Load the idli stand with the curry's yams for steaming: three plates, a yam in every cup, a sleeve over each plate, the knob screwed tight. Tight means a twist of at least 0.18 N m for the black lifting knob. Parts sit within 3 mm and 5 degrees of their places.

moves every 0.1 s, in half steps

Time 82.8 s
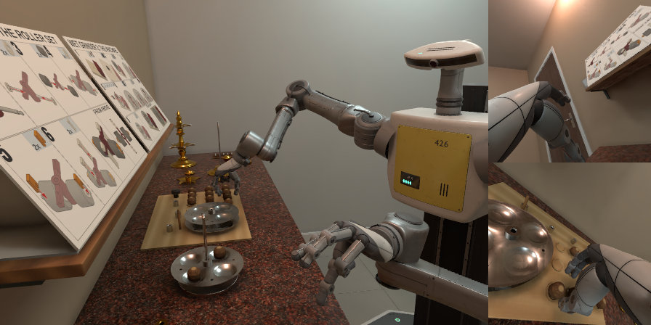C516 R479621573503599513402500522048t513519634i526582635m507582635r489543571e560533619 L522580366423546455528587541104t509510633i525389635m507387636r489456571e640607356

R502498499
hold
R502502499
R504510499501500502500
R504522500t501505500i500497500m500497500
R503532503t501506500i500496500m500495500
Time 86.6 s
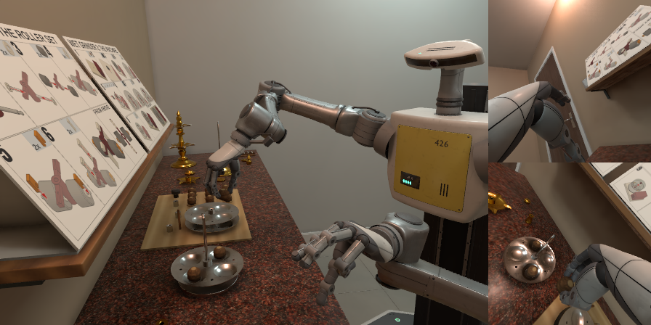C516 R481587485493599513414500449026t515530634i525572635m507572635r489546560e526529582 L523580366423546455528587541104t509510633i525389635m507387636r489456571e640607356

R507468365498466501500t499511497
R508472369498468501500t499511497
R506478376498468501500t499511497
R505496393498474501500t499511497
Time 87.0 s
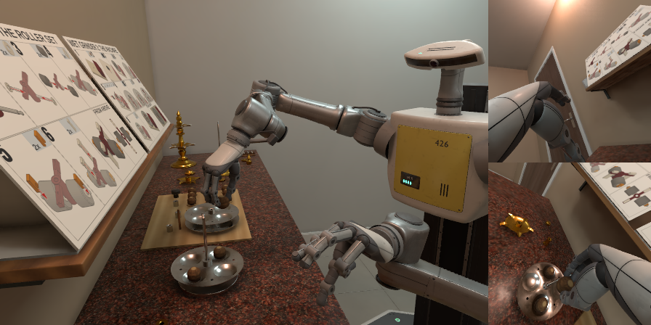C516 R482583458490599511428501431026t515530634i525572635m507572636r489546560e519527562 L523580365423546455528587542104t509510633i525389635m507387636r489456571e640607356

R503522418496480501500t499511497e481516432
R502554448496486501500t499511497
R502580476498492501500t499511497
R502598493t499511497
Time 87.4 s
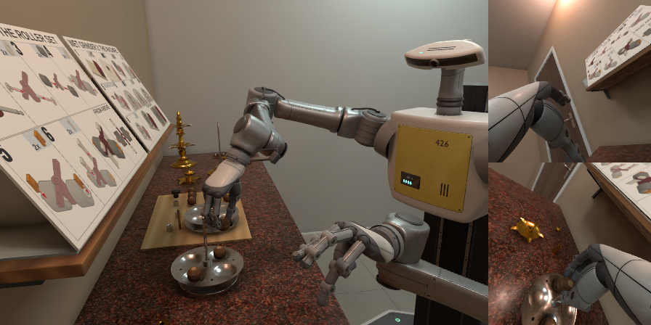C516 R483595448490599510434500425026t515530634i525572635m507572636r489546560e515532551 L523580365423546455528587542104t509510633i525389635m507387636r489456571e641607356

R500602500t498511497
R501598502t498511497e488560496
R501590504t498511497e491552493
R501572504t498511497
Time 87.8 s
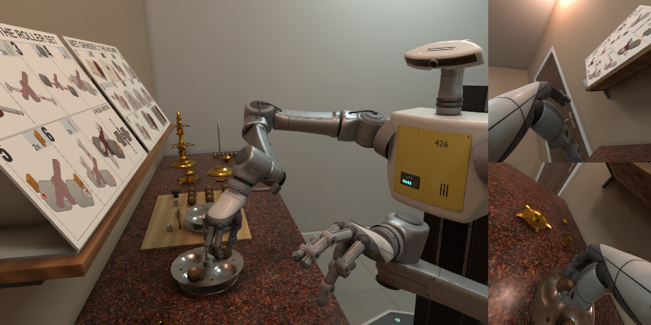C516 R482614448490599510434500425026t515530634i525572635m507572636r489546560e513544550 L523580365423546455528587541104t509510633i525389635m507387636r489456571e641607356

R501550504t498511497m500493497
R503526501t498511497
R503510501t498511497
Rt498511497
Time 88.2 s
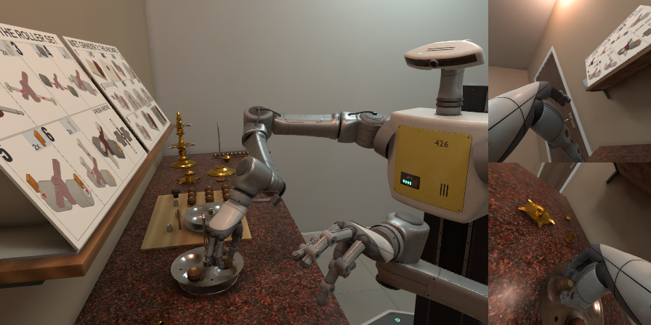C516 R482620448489599509434500425026t515530634i525572635m507572635r489546560e512548550 L523580365423546455528587541104t509510633i525389635m507387636r489456571e640607356

Rt498511497
Rt498511497
Rt498511497
Rt498511497
Rt498511497
R501498504t498511497
Rt498511497
Rt497511497
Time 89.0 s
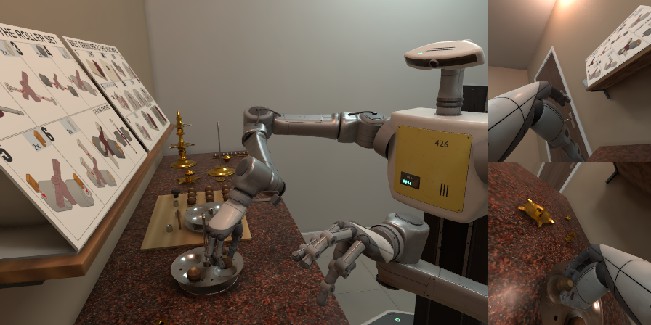C516 R482620448489599509434500425026t515529634i525572635m507572635r489546560e512549550 L523580365423546455528587541104t509510633i525389635m507387636r489456571e640607356

Rt497511497
Rt497511497
R502506499t497511497
R502512499t497511497
R503518501t497511497
R503516501t497511497
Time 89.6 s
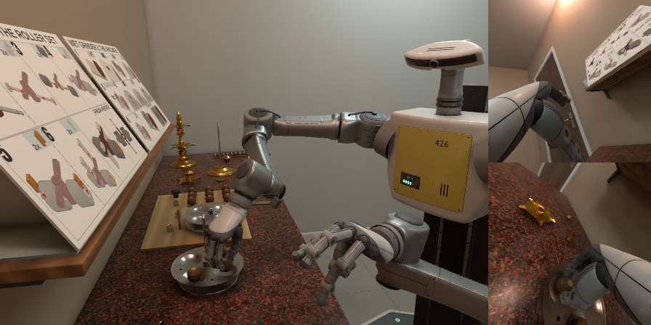C516 R482622448489599509434500425026t515529634i525572635m507571635r489546560e512550550 L523580365423546455528587541104t509510633i525389635m507387636r489456571e640607356

R503510501t497511497
Rt498508498i500498499m500495498
R501500502t499503500i500499500m500498500
Rt500499500i500501500m500501500
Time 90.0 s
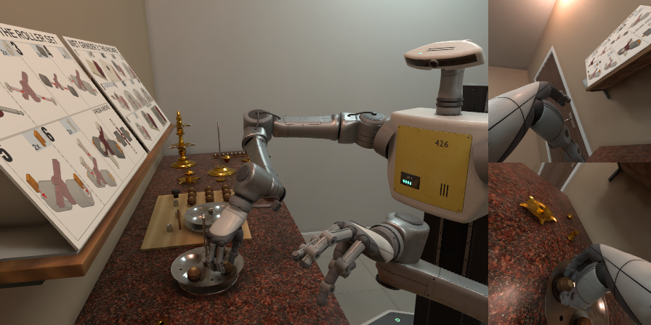C516 R483624448489599509434500425027t515529634i526573635m507572635r489546560e512551550 L523580365423546455528587541104t509510633i525389635m507387636r489456571e640607356

hold
Ri500501500m500501500
Rt500499500i500501500m500501500
Rt500497500i500503500m500503500
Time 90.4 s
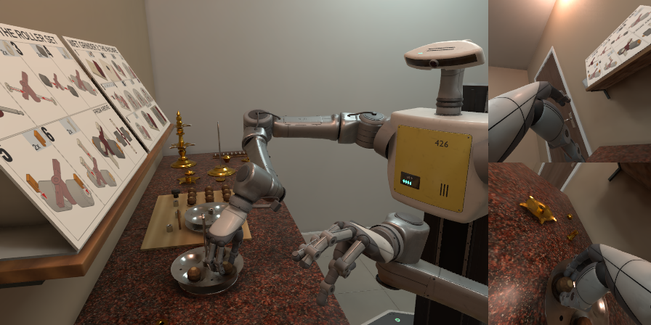C516 R482624448489599509434500425030t515528634i526574635m507573635r489546560e512551550 L523580365423546455528587541104t509510633i525389635m507387636r489456571e640607356

Rt499496500i500504500m500504500
Ri500503500m500504500r500499502
R503498501r500498505
Rr500497507
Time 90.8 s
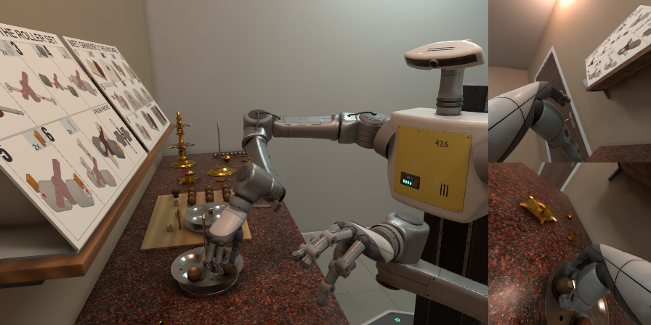C516 R482624448489599509434500425038t514524634i526577635m507578635r489545563e512551550 L523580365423546455528587541104t509510633i525389635m507387636r489456571e640607356

Rr500498507
Rr500500505
Rr500500503
Rr500500502
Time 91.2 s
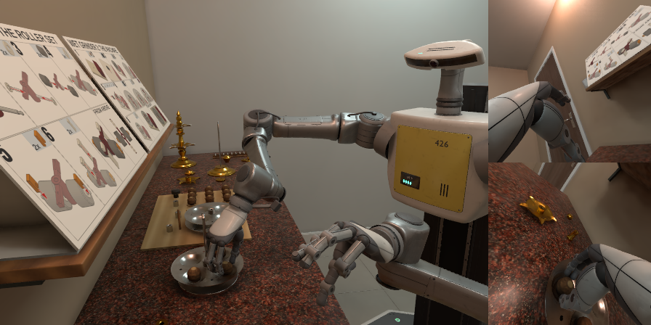C516 R483624448489599509434500425038t514524634i526578635m507578635r489543570e512551550 L523580365423546455528587541104t509510633i525389635m507387636r489456571e640607356

R501496502
R503486501
R503470501
R503444501
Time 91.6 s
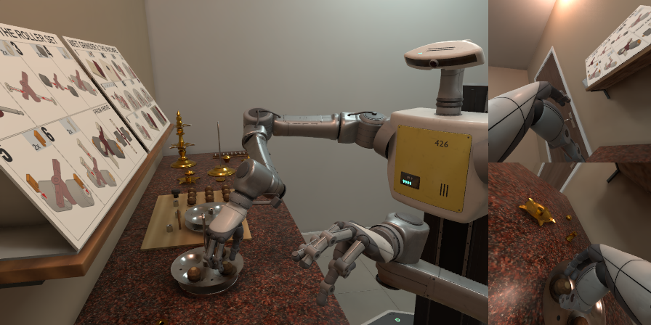C516 R483620448489599509434500425038t514524634i526578635m507578635r489543571e512550550 L523580365423546455528587541104t509510633i525389635m507387636r489456571e640607356

R500418500e506446500
R500390500e510430505
R501370502e514424503
R501364508500502500500e518424508
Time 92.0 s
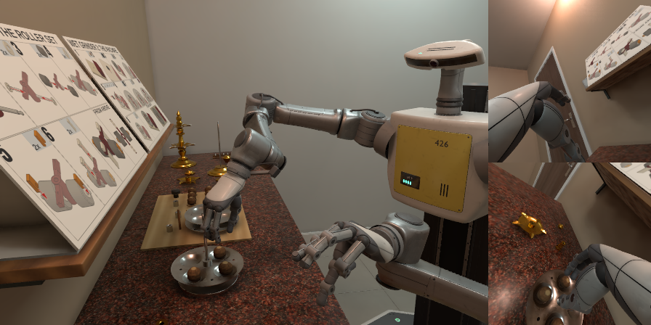C516 R482598448489599509434499425038t514524634i526578635m507578635r489543571e514537552 L523580365423546455528587541104t509510633i525389635m507387636r489456571e641607356

R501372515500504500500t500498500i500502500m499502500
R495402538499510498500t499495500i500505500m499505500
R490434564499516498500
R483472596497524499500
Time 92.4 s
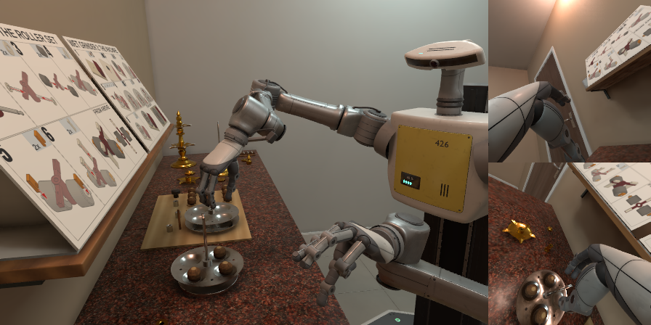C516 R481581455490599509429499429046t514520634i526582635m506582635r489543571e518526558 L523580365423546455528587542104t509510633i525389635m507387636r489456571e640607356

R480498621496530500500t500499500e525500589
R478518634497534499500e530506596
R477524637497534499500e534512594
R477530637497534499500e537518593
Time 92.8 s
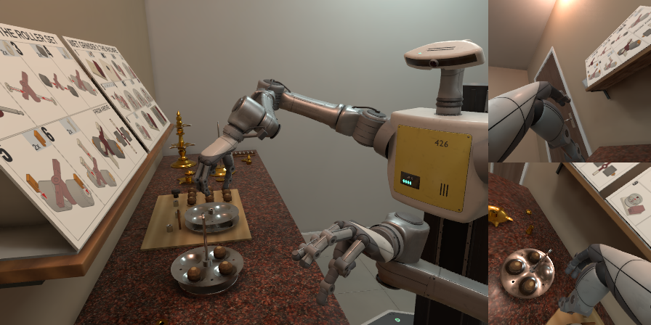C516 R476583485493599508414498450048t513519634i526582635m506583635r489543571e524527578 L523580366423546455528587541104t509510633i525389635m507387636r489456571e641607356

R478532639497536499500e542518589
R478532639497536499500e548510580
R477532637497536499500
R478532634497534499500
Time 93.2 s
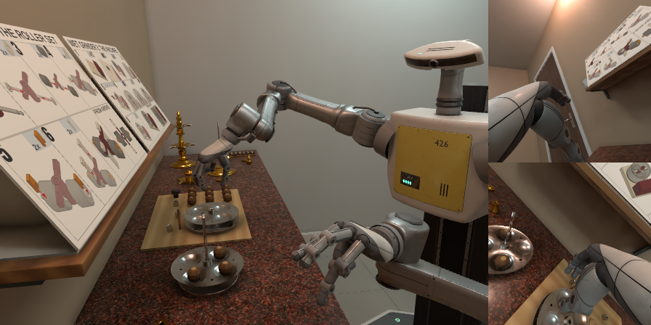C516 R471590513496600506404497473048t513519634i526582635m506583635r489543571e535530596 L523580366423546455528587541104t509510633i525389635m507387636r489456571e641607356

R478534634497534499500
R478536634497534499500
R479538636497536499500
R478538634496536500500
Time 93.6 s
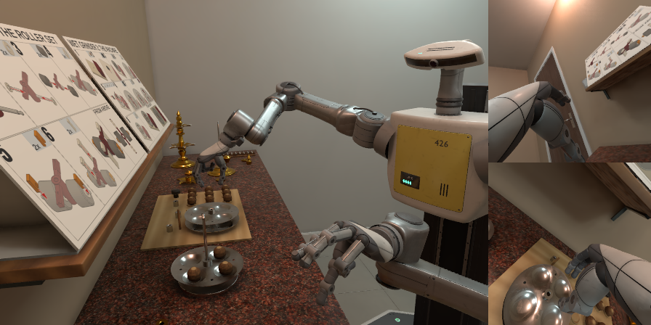C516 R467598541498600504400498498048t513519634i526582635m506583635r489543571e546532609 L523580366423546455528587541104t509510633i525389635m507387636r489456571e640607356

R478540634496534500500
R478540633497534499500
R479542632498534501500
R480540627498532501500
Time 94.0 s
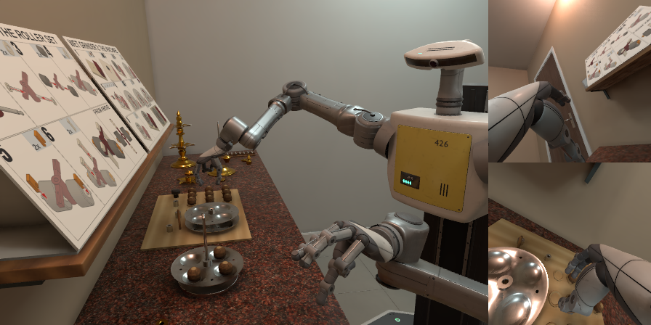C516 R462607568499600501402499522048t513519634i526582635m506583635r489543571e555533616 L522580366423546455528587541104t509510633i525389635m507387636r489456571e640607356

R481542620498530501500
R487546595498526501500
R493552565500518500500
R497544531500508500500
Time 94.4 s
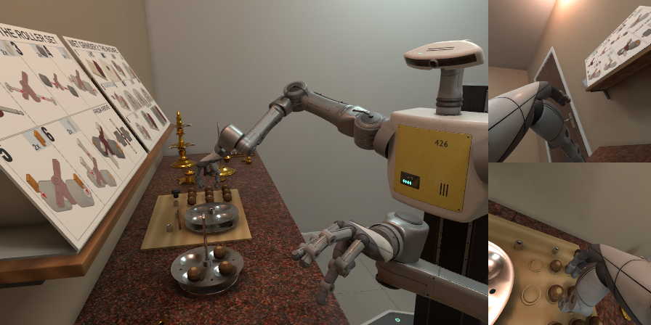C516 R459618586500600500407500537048t513519634i526582635m506583635r489543571e557534618 L522580366423546455528587541104t509510633i525389635m507387636r489456571e640607356

R500534511
R503516501
hold
hold
hold
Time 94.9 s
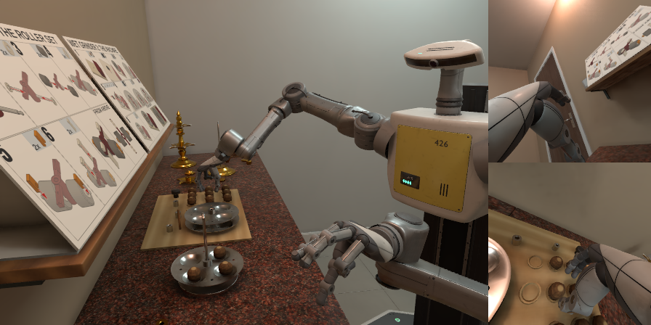C516 R459621586500600500407500537048t513519634i526582635m506583635r489543571e556535617 L522580366423546455528587541104t509510633i525389635m507387636r489456571e640607356

hold
R501496497
hold
R501496497
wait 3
R503506497
R505514496500502500500t500502500i500499500m500498500
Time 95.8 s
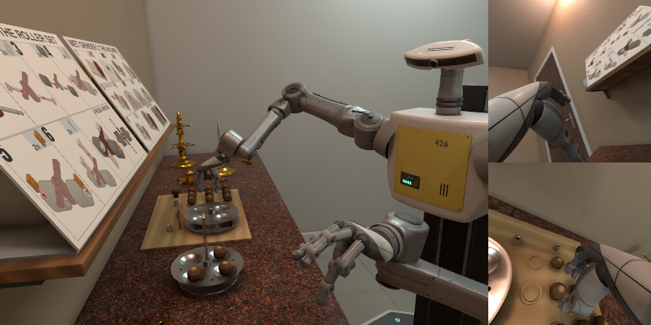C516 R459622586500600500407500537048t513519634i526582635m506583635r489543571e555535617 L523580366423546455528587541104t509510633i525389635m507387636r489456571e640607356

R505528496t501505500i500495500m500495500
R503536497m500495500
R502532499t501504500i500496500m500495500e483506489
R503522501t501504500i500496500m500495500
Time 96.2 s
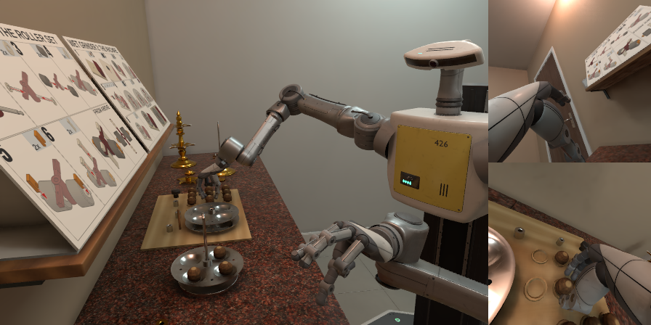C516 R459629586500600500407500538037t514524634i526577635m506577635r489543571e553537616 L522580366423546455528587541104t509510633i525389635m507387636r489456571e640607356

R501508497i500496500m500495500
Rt501504500i500496500m500495500
Rt501504500i500496500m500495500
R504496500i500496500m500499500
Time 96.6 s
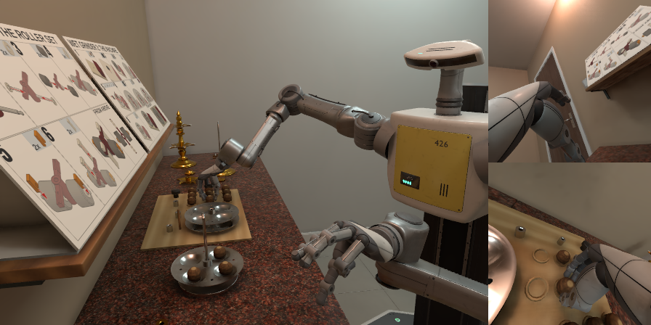C516 R459630585500600500407500538029t515527634i526572635m506572636r489543571e552537615 L522580366423546455528587541104t509510633i525389635m507387636r489456571e640607356

Rt500499500i500496500
Ri500495500
Rt500504499i500499500m500497499
Rt501511498i499499499m500495498r500501498
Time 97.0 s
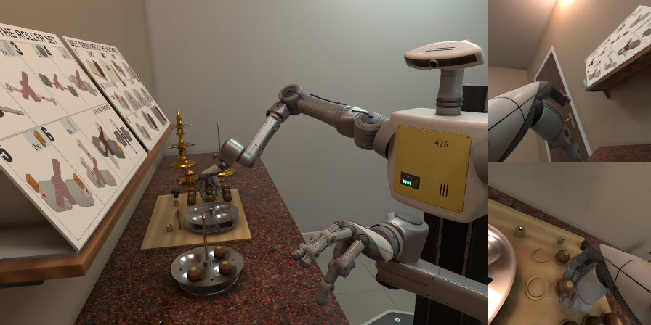C516 R459630586500600500407500538028t515526634i526570636m506572635r489543571e552537616 L522580366423546455528587541104t509510633i525389635m507387636r489456571e640607356

Rt501512498r500500497
Rt501509498i499497499r500500497
R502494499t501508498m500495498r500500497
R502484499t500508498r500500497
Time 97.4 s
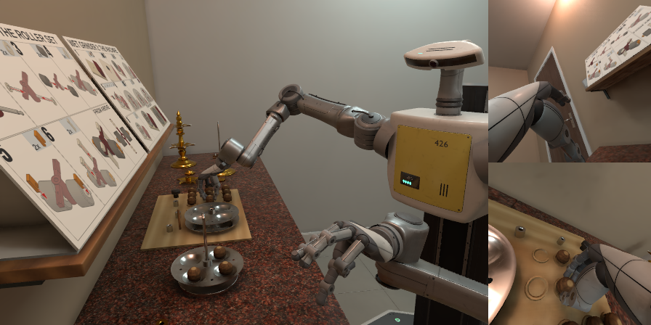C516 R459629586500600500407500538027t515529634i525571635m506572635r489544567e552537616 L522580366423546455528587541104t509510633i525389635m507387636r489456571e640607356

R501470497t500508498i500496499r500500497
R502446489500498500500t500509499r500500497
R501426474500496500500t500509498r500501497
R502428444501490502500t500509498i499496499r500501497
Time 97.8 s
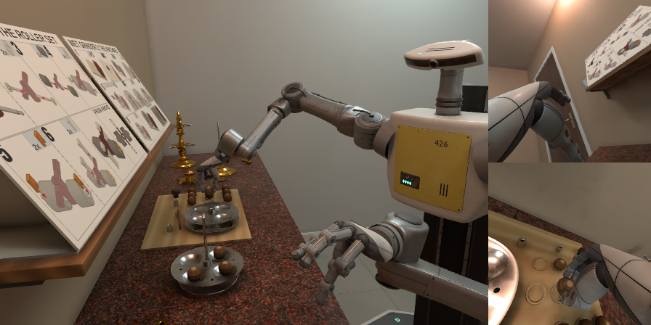C516 R459618582500600500407500536027t515529634i526571635m506572635r489544563e555535617 L523580366423546455528587541104t509510633i525389635m507387636r489456571e640607356

R501446412500484500500t500509498m500494499
R500466382500478500500t500510498i499495499r500501498
R498478366500476500500t500510498m500494498
R500484354500474500500t500511498r500501499
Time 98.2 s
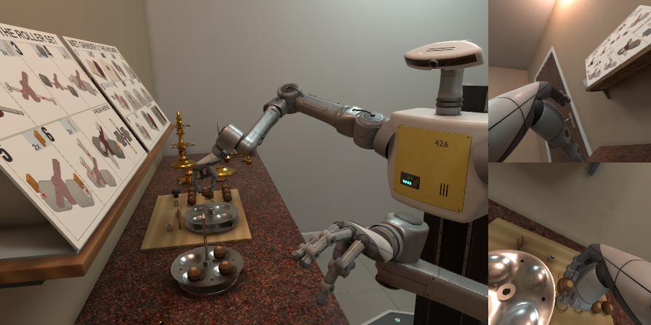C516 R458612558500600500402500521026t515528634i525570635m506571635r489545561e549535612 L522580366423546455528587541104t509510633i525389635m507387636r489456571e640607356

R500486353500474500500t500511498r500501499e433506442
R502488352500472500500t500512497e433504436
R500488353500472500500t500511497e433508429
R500492354500474500500t500511497e436510426
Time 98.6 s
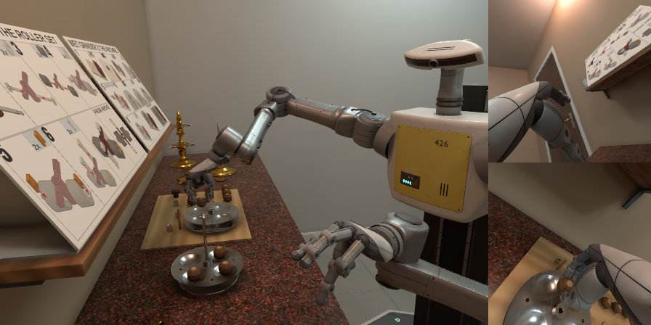C516 R458610528500600501400500502026t515529634i525570635m506571635r489546560e536536600 L522580366423546455528587541104t509510633i525389635m507387636r489456571e640607356

R500494354498474501500t500511497e437510419
R502498354498474501500t500511497
R500500354498474501500t500511498
R500502353498474501500t500511498
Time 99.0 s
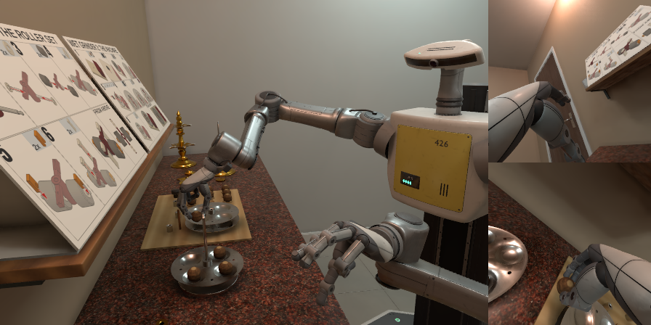C516 R457610498500600500401500484026t515529634i525570635m506571635r489546560e524539583 L523580366423546455528587541104t509510633i525389635m507387636r489456571e640607356

R500502354498472501500t500511498e451516394
R503504360500474500500t500511497e460512393
R500506371499476503500t500511497e467512397
R500520399499482503500t500511497e475526417
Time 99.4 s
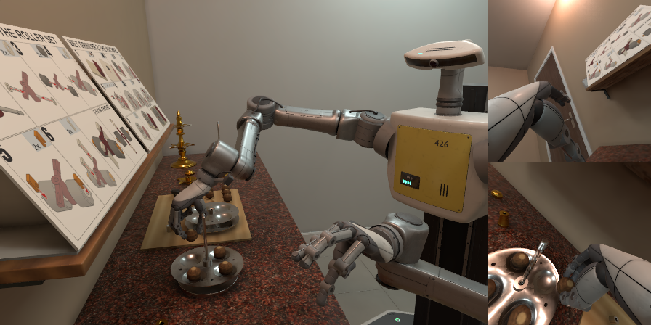C516 R457612470500600500406500466026t515529634i525570635m506571635r489546560e515541562 L523580365423546455528587542104t509510633i525389635m507387636r489456571e640607356

R502532431498488501500t500511497e483528438
R502538465498494501500t500511497e489532466
R499532487t500511497e494528485
R500518500t500511498e497516493
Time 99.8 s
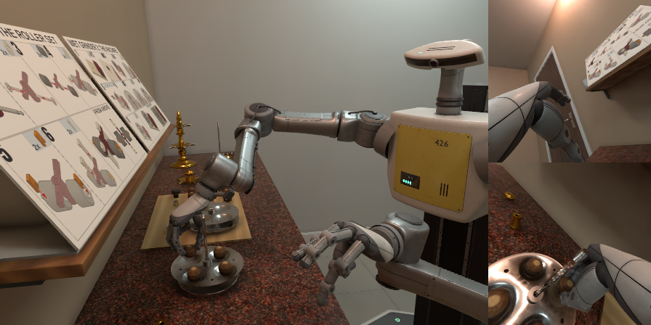C516 R457619463500600500407500463026t515529634i525570635m506571635r489546560e513546554 L523580366423546455528587541104t509510633i525389635m507387636r489456571e641607356

Rt500511498
Rt500511498
Rt500511497
Rt500511497
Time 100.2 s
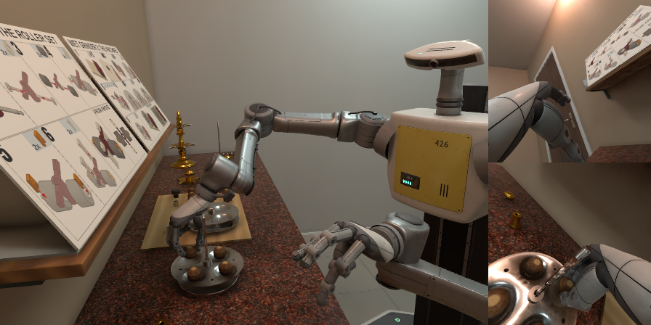C516 R457620463500600500407500463026t515529634i525570635m506571635r489546560e513546554 L523580365423546455528587541104t509510633i525389635m507387636r489456571e640607356

Rt500511497
R501498504t500511497
Rt500511497
Rt500511498
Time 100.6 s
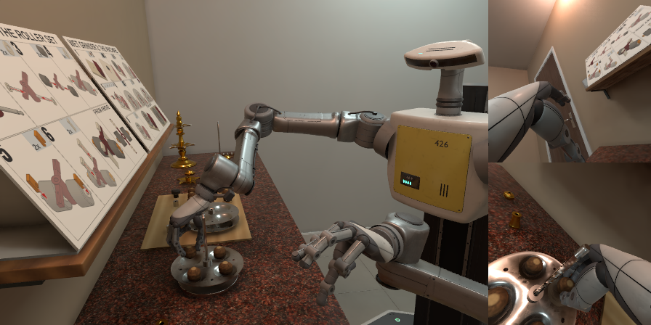C516 R457620463500600500407500463026t515529634i525570635m506571635r489546560e513547554 L523580365423546455528587541104t509510633i525389635m507387636r489456571e640607356

Rt499511498
Rt499511498
Rt499511497
R503502501500498500500t499511497
R503510501t499511497
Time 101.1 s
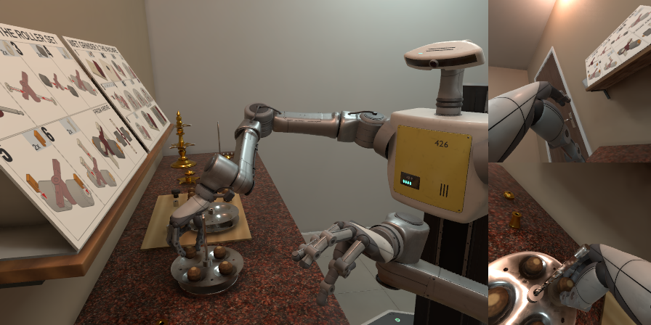C516 R457620463500600500407500462026t515529634i525570635m506571635r489546560e513547555 L523580365423546455528587541104t509510633i525389635m507387636r489456571e640607356

R503516501t499511497
R503518501t499511497
R503514501t499511497
R503508501t499511497
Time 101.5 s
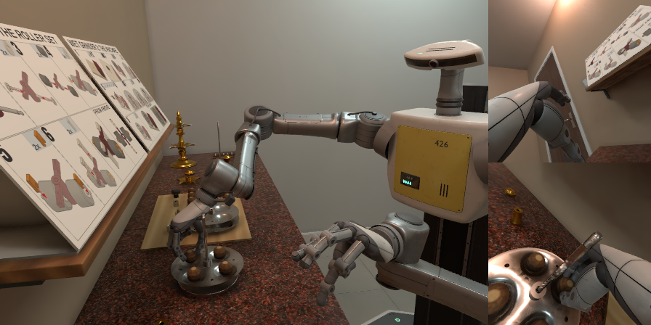C516 R457624463500600500408500462026t515529634i525570635m506571635r489546560e512549554 L523580365423546455528587541104t509510633i525389635m507387636r489456571e640607356

Rt500505499i500498499m500497499
Rt500500501i500499500m500499500
Rt500499500i500501500m500501500
hold
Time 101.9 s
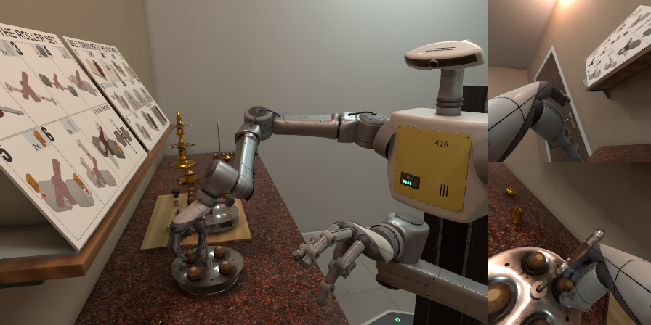C516 R457624463500600500408500462029t515527635i526571635m506572636r489546560e512549554 L523580366423546455528587541104t509510633i525389635m507387636r489456571e640607356

Rt500500499i500502500m500502500
Rt500499500
Rt499496500i500505500m500505500r500500501
Ri500505500r500498505
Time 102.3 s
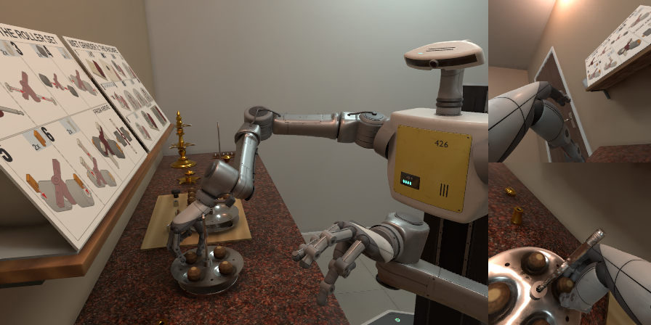C516 R457624463500600500408500462033t514525634i526574635m506575636r489546560e512549554 L523580365423546455528587541104t509510633i525389635m507387636r489456571e640607356

Rt500498500r500499506
Ri500502500r500499506
Rr500499506
Rr500499505
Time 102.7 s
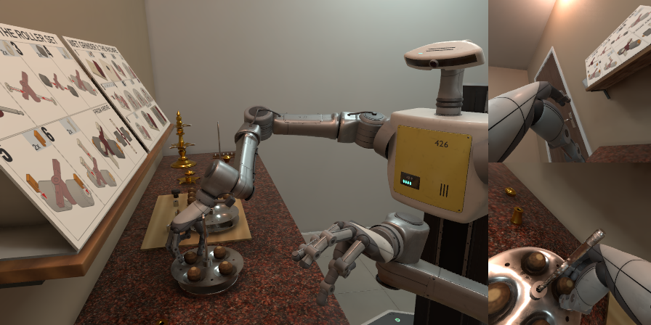C516 R457624463500600500408500462038t514523634i526578635m506578636r489544568e512549554 L523580365423546455528587541104t509510633i525389635m507387636r489456571e640607356

hold
hold
R503488501
R501474504t500501500i500498500m500498500
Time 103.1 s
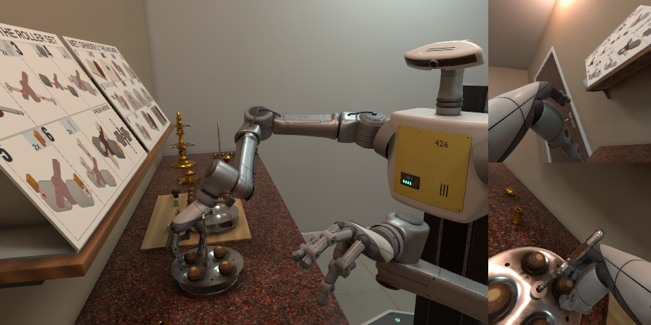C516 R457623463500600500408500462038t514523634i526578635m506578636r489544571e513549554 L523580365423546455528587541104t509510633i525389635m507387636r489456571e640607356

R499460513500502500500t500503500
R494454528500504500500t501508499i500496500m500496499r500500498
R485460557497506499500t500501500i500499500m500499500r500500501
R480470582496510500500m500501500e515480556
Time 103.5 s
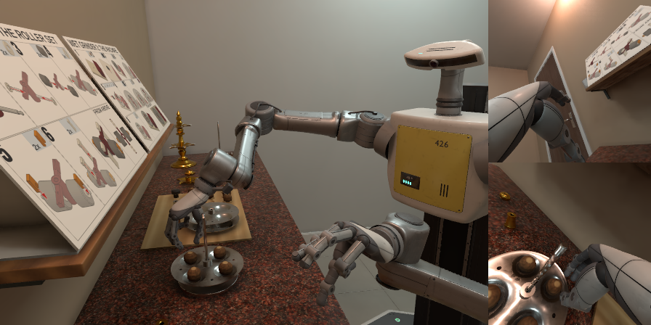C516 R456615469500600499407500464030t515529634i526575635m506575635r489544570e514545560 L523580365423546455528587541104t509510633i525389635m507387636r489456571e640607356

R471476609496514500500i500501500e521484573
R468476623496516500500i500501500e528484579
R466478631495516498500e532486580
R466480631495516498500e535488575
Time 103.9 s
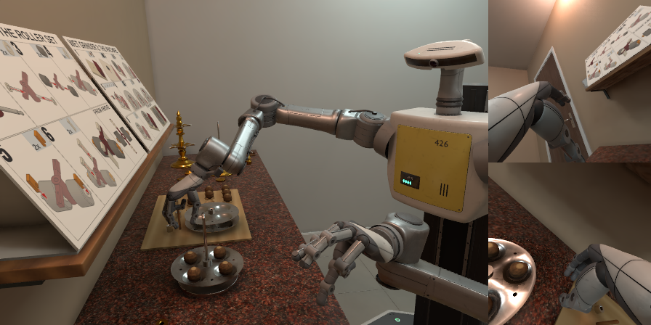C516 R449611492500600495403499474034t514526634i526576635m506576635r489544572e520541577 L523580366423546455528587541104t509510633i525389635m507387636r489456571e641607356

R465482633495518498500e534490566
R465486633495518498500e537490563
R465488633496518500500e533492554
R465492633496516500500
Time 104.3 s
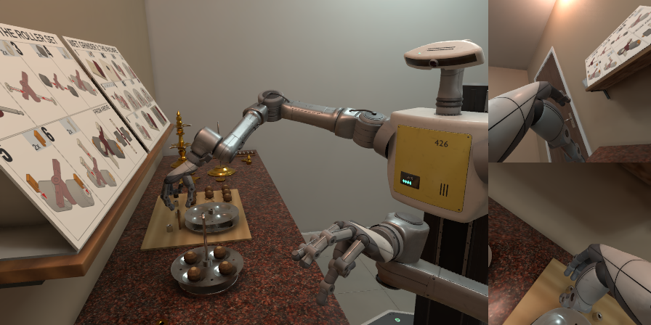C516 R442608516501600492401500485035t514526634i526576635m506576635r489544572e528538591 L523580366423546455528587541104t509510633i525389635m507387636r489456571e641607356

R467496632496516500500
R468500630496518500500
R471514616496516500500
R476532595496512500500
